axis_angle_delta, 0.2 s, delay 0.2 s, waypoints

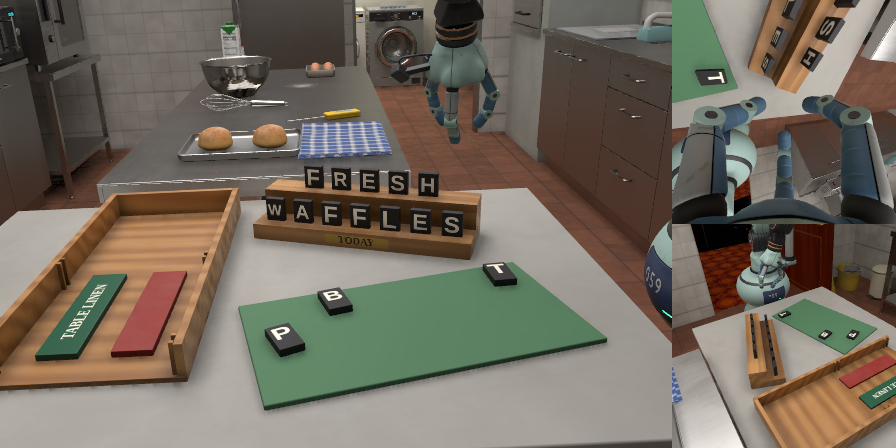R 370 -176 233, -12 -33 -94, -37 -86 35, 48, tips 0 -32 146, 28 16 146, -27 16 147. Base. Camera 596 841 481, -2 -93 -37, -100 4 -4

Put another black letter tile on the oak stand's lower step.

position: 0.0 0.0 1.3; rotation: -0.18 0.87 -0.45 0.3; gripper: 4.8; thumb: 0.0 0.0 0.0; index: 0.0 0.0 0.0; middle: 0.0 0.1 0.0
base: 0.0 0.0 0.0
